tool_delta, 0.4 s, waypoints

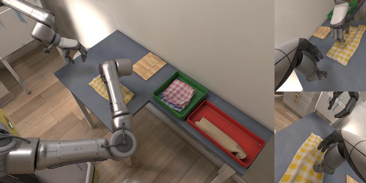R -212 913 677, -3 100 1, -74 -3 68, 47, tips 13 19 134, 25 83 136, 7 83 135, -11 83 132. L -382 831 784, 2 100 -7, -95 0 -31, 40, tips 14 -23 135, 25 -79 135, 6 -79 135, -11 -80 131. Base. Camera 968, -6 83 56, 100 7 0

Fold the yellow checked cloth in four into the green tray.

R497503538501499499501t500500500i500500500m500500500r500499500 L501500500500500500499t500500500i500501499m500500500r500500500 B500500500
